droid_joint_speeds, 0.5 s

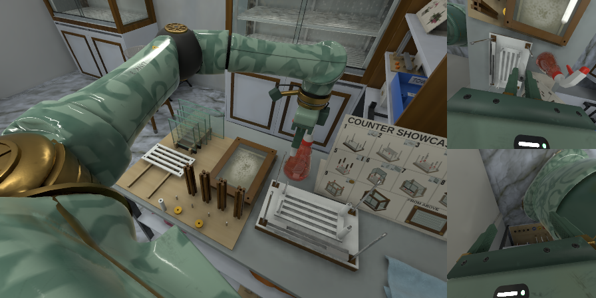R joints -38 9 -10 75 10 -39 5, -9 -254 641, 1 0 -100, -32 95 -1, 110. L joints 97 33 -100 82 126 -101 8, 521 193 1142, 0 1 -100, 95 31 0, 15. Torso joints 477. Base. Camera 87 56 1518, 51 49 -71, 69 -72 0

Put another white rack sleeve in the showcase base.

[0.00, 0.00, 0.00, 0.00, 0.00, 0.00, 0.00, 0.00, -0.36, -0.17, 0.00, -0.21, -0.36, 0.29, -0.16, 0.91, 0.000, 0.000, 0.000, 0.000]
